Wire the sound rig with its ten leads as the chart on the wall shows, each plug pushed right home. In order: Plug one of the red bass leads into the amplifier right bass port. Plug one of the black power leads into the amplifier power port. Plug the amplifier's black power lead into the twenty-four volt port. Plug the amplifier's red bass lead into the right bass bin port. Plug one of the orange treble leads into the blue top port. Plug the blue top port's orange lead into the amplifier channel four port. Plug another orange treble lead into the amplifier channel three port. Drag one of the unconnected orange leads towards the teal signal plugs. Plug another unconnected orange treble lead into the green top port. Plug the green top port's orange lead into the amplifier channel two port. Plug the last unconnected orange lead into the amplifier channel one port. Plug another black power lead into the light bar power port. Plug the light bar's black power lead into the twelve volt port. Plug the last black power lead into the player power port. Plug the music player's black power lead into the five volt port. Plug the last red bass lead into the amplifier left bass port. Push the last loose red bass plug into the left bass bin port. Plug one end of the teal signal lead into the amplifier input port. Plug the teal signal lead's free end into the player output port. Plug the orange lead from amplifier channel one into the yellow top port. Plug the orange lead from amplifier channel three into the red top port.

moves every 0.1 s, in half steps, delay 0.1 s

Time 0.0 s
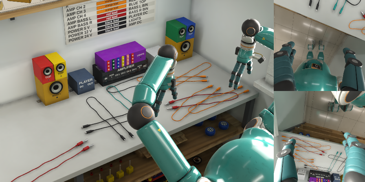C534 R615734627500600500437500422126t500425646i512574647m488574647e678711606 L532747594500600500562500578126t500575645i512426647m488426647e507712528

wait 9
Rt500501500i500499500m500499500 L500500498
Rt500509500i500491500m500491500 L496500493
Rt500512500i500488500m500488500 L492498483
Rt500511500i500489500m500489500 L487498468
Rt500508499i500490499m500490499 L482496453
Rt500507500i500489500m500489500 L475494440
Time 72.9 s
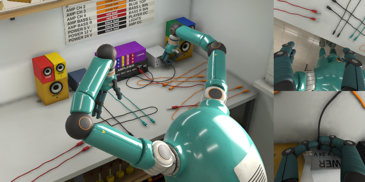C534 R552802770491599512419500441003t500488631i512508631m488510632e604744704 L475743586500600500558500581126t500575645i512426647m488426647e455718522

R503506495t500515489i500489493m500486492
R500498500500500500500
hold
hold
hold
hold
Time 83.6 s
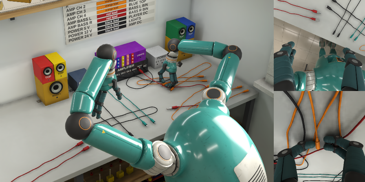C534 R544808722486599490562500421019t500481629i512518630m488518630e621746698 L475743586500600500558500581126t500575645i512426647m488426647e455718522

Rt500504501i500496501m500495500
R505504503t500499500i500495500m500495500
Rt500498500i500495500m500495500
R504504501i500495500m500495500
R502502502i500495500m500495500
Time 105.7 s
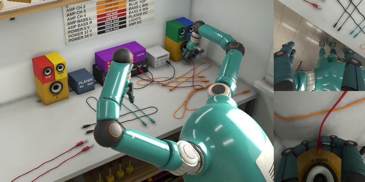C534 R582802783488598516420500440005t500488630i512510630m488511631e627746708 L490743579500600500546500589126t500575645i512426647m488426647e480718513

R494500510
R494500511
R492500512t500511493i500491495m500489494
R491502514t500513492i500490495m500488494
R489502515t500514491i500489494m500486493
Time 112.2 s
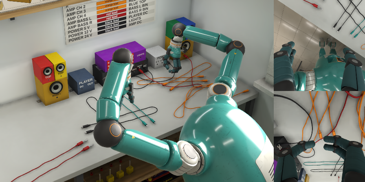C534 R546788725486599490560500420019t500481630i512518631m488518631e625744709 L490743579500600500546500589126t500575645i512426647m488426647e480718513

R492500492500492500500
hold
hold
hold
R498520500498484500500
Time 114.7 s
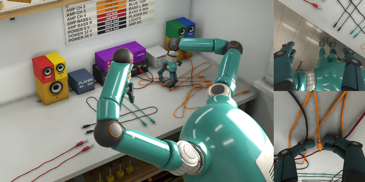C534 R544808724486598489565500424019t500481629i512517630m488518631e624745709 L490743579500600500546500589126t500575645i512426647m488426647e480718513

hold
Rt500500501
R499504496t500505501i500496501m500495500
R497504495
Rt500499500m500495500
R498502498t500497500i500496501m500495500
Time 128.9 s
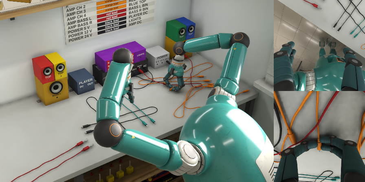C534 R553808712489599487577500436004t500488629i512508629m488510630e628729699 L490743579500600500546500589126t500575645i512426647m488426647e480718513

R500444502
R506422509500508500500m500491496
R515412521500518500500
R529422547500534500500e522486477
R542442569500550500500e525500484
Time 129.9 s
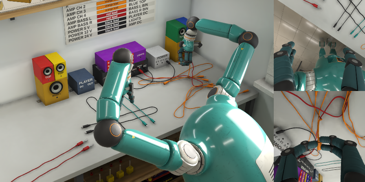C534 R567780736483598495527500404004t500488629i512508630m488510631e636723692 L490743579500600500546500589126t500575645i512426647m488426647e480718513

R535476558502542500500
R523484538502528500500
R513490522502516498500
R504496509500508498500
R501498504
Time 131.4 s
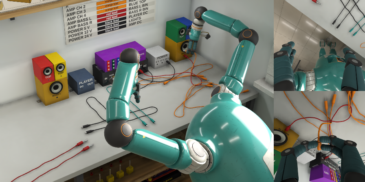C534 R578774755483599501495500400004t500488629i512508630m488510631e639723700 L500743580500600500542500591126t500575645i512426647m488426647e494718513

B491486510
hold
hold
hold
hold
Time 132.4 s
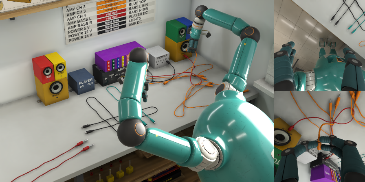C534 R578773757483599501496500400004t500488629i512508630m488510631e641722703 L504743580500600500539500592126t500575645i512426647m488426647e499718514

R540488532500554500500e511500495
R547486539500564500500t500511494i500492496m500490495e507494492
R550486542500570500500t500512493i500491495m500489494e503496495
R549488545498570500500t500513491i500490494m500488493e498502502
R541492555498568500500t500514491i500489494m500487493e485506514
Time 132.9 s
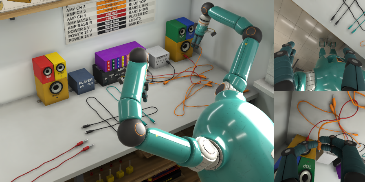C534 R589770766485599509449500414004t500488629i512508630m488510631e643722701 L504743580500600500539500592126t500575645i512426647m488426647e499718514

R527500566500562498500
R500510566502540498500
R476518558t500513492i500490495m500488494
R474516540t500514491i500489494m500487493
R483508524500500500500t500511493i500492495m500490494
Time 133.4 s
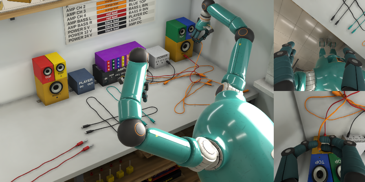C534 R592772783491599514417500444003t500488630i512508631m488510631e632730711 L504743580500600500539500592126t500575645i512426647m488426647e499718514

hold
R498500502
hold
hold
hold
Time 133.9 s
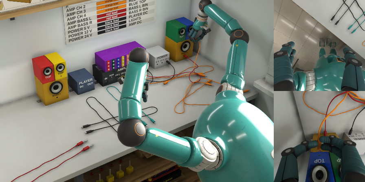C534 R591773785491599514417500444003t500488630i512508631m488510631e631731713 L504743580500600500539500592126t500575645i512426647m488426647e499718514

hold
R498500500
hold
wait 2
R498498502
R497498507
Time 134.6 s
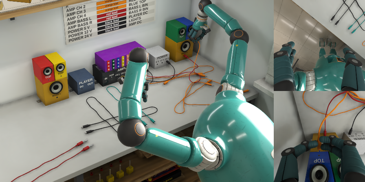C534 R590773786491599514417500444003t500488630i512508631m488510631e631732713 L505743580500600500539500592126t500575645i512426647m488426647e499718514

R496500509
R494500510
R494498510
R494498510
R496498511500498498500e484538520
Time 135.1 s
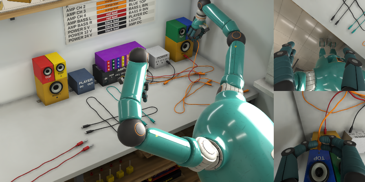C534 R589772788491599514417500444003t500488630i512508631m488510631e628735716 L504743580500600500539500592126t500575645i512426647m488426647e499718514

R498498511e480562529
R500502510500502500500e481562527
R494504510t500512492i500491495m500489494e477542517
R496508509t500511493i500492495m500490494
R495500507
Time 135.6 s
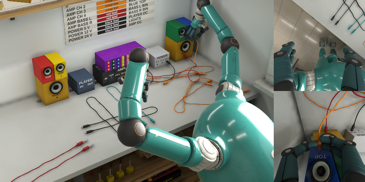C534 R588773790491599513417500444003t500488630i512508631m488510631e622748722 L504743580500600500539500592126t500575645i512426647m488426647e499718514

R494498510t500512492i500491495m500489494
R492500512t500513491i500490494m500488493
R491502514502500502500t500514490m500487492
R489502515t500515490i500489494m500486492
R499504504500500500500
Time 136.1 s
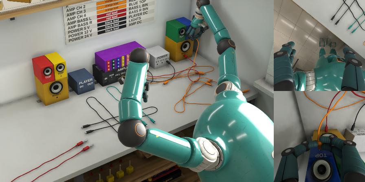C534 R588772791492599512417500444003t500488630i512508630m488511632e618749723 L505743580500600500539500592126t500575645i512426647m488426647e499718514

R498506502502500502500i500489494
hold
R497500505
hold
hold
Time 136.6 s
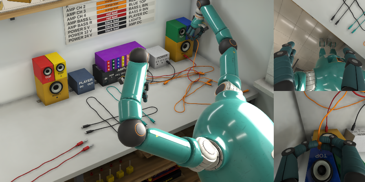C534 R588773791491599513417500444003t500489630i512508631m488511632e620749722 L505743580500600500539500592126t500575645i512426647m488426647e499718514

hold
hold
hold
hold
R496500501502500502500
R495500497
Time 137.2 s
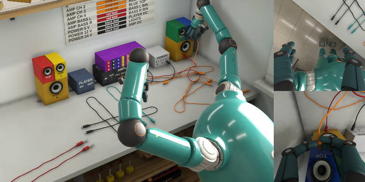C534 R588773791491599513417500444003t500489630i512508631m488511632e621749722 L505743580500600500539500592126t500575645i512426647m488426647e499718514

R497500495502498502500
R498500492e517492494
R500498492e510502498
R501500496t500512492i500491494m500489493e506502499
R500498500t500511493i500491495m500489494e501480496
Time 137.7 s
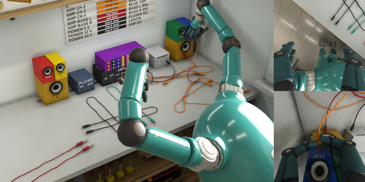C534 R588773790490598514417500444003t500488630i512508631m488510632e625747721 L504743580500600500539500592126t500575645i512426647m488426647e499718514

R495500503e497454484
R489500506e484444483
R490498510t500512492e474450485
R490498510500500500500t500513491i500490494m500488493e471472490
R500500500t500515489i500488492m500486491e511516504
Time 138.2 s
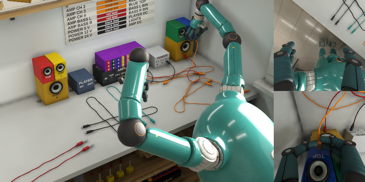C534 R588773790491599514417500444003t500488630i512508631m488510632e623737717 L505743580500600500539500592126t500575645i512426647m488426647e499718514

R502500500i500488493
hold
hold
hold
hold
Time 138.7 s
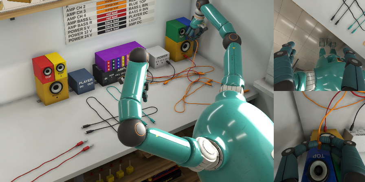C534 R588773790491599514417500444003t500488630i512508631m488510632e624739718 L505743580500600500539500592126t500575645i512426647m488426647e499718514

R504500499t500514490i500489493m500487492e506528509
R507498496t500515489i500488492m500486491e510550516
R512502499500502500500e509540514
R504500501t500512492i500491495m500489494e502522508
Re500506500
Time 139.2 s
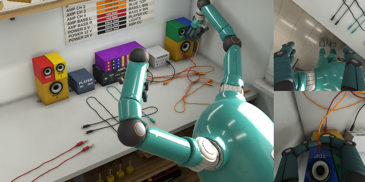C534 R589773790490599514417499444003t500488630i512508631m488510632e625746721 L505743580500600500539500592126t500575645i512426647m488426647e499718514

hold
hold
hold
hold
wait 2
R502500502
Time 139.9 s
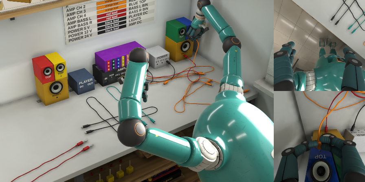C534 R589773790490599514417500444003t500488630i512508631m488510632e625745720 L504743580500600500539500592126t500575645i512426647m488426647e499718514

hold
R500498500
hold
hold
R498502498
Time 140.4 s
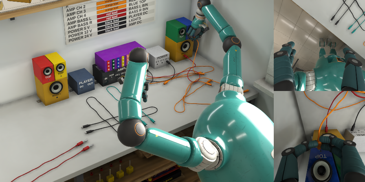C534 R589773790491599514417500444003t500488630i512508631m488510632e625745720 L504743580500600500539500592126t500575645i512426647m488426647e499718514

R495504497
R496504499
R497502503e498482492
R497500505500498500500e494456483
R493500506e484448481
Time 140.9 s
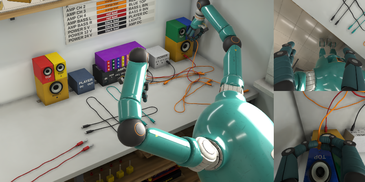C534 R589774790491599514417500444003t500488630i512508631m488510632e625744720 L504743580500600500539500592126t500575645i512426647m488426647e499718514

R492498508e478464484
R492500508e476480493
R493500506t500513491i500490494m500488493
Rt500514490i500489493m500487492
Rt500516489i500488492
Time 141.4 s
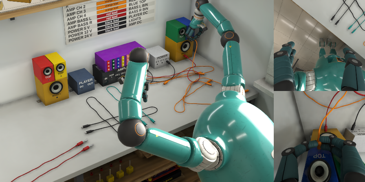C534 R588773791491599514417500444003t500488631i512508631m488510632e620736717 L505743580500600500539500592126t500575645i512426647m488426647e499718514

hold
Rm500486492
hold
R496500501
R495500503
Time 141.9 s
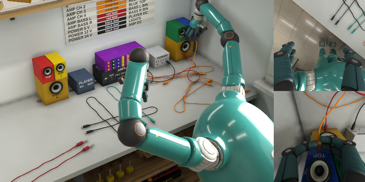C534 R588773792491599514417500444003t500488631i512508631m488510632e620736717 L505743580500600500539500592126t500575645i512426647m488426647e499718514

R493500504
R491500506502500502500
R488502509503500503500
R486502511503500503500
R485500514505498503500
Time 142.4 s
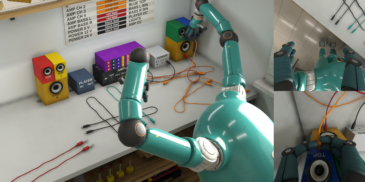C534 R588773792490598515417500445003t500488631i512508631m488509632e619735717 L505743580500600500539500592126t500575645i512426647m488426647e499718514

R483500514505498505500
R502504502500500500500
hold
hold
hold
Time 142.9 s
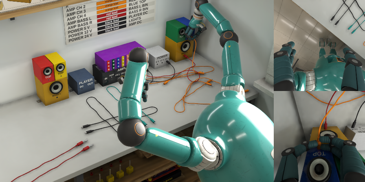C534 R587773793490598516417500445003t500488631i512508631m488509632e619735717 L504743580500600500539500592126t500575645i512426647m488426647e499718514

hold
hold
R498500498502500502500
R494500501
R493502504500498502500
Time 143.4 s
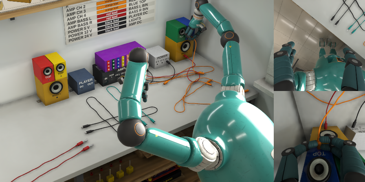C534 R587773793489598517417500445003t500488631i512508631m488509632e621736717 L504743580500600500539500592126t500575645i512426647m488426647e499718514

R491502506
hold
hold
hold
R498500500t500514490i500490494m500488492
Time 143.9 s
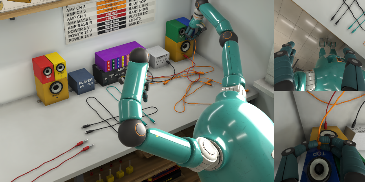C534 R587773793489598516417500445003t500488631i512508631m488509632e618735717 L505743580500600500539500592126t500575645i512426647m488426647e499718514

R501500496t500507494i500497497m500496495
Rt500498498i500506499m500504498
Rt500495499i500509500m500507499
Rt500494500i500510501m500508500
Rt500495500i500506501m500505501
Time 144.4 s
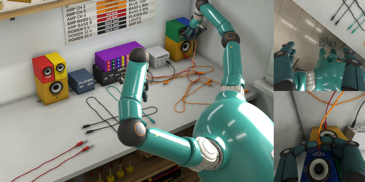C534 R586773793489598517417500444014t500484630i512515630m488515630e622737717 L504743580500600500539500592126t500575645i512426647m488426647e499718514

R500502500i500502500m500502500
Rt500500499
Rt500501500
hold
hold
R506472490
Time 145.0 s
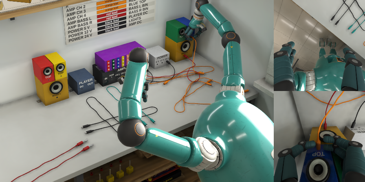C534 R586773793488598516417500444017t500482629i512517630m488516631e622737717 L504743580500600500539500592126t500575645i512426647m488426647e499718514

R515450482t500499500m500501500
R519458482
R515484484500502498500e522504499
R507496486500500498500
R507494486
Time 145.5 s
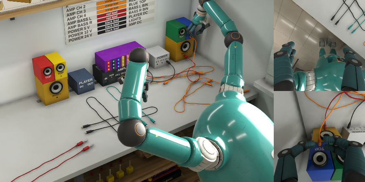C534 R589766789489598516417500444019t500481629i512517630m488517631e625736717 L505743580500600500539500592126t500575645i512426647m488426647e499718514

R511496485
R513496485
R511498485
R509498486498502498500
R509496486
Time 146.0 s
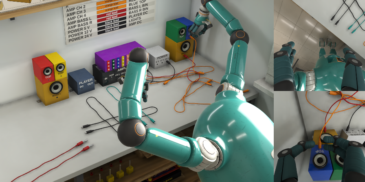C534 R592765785489598517417500444019t500481629i512517630m488517631e631732713 L505743580500600500539500592126t500575645i512426647m488426647e499718514

R509496486
R511496485
R511496485
R508496482498496500500i500501500m500501500
R501502451498480498500
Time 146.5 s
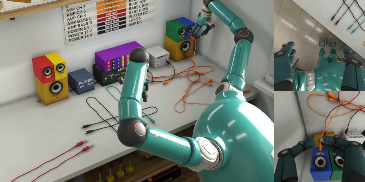C534 R594763781490598516417500444019t500481629i512517630m488517631e635729710 L505743580500600500539500592126t500575645i512426647m488426647e499718514

R494512417500462498500e556466449
R473524412500446498500
R444534422498432498500
R426538434498426500500
R425538437498426500500
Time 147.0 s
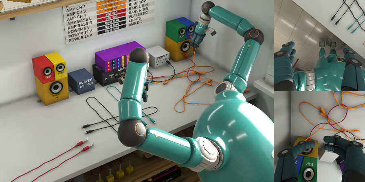C534 R584770760485598508457501410019t500481629i512518630m488518631e646726703 L504743580500600500539500592126t500575645i512426647m488426647e499718514

R427536436500426500500
R425536437500426500500
R425536437500426500500
R425538437500426500500
R425536437498426500500
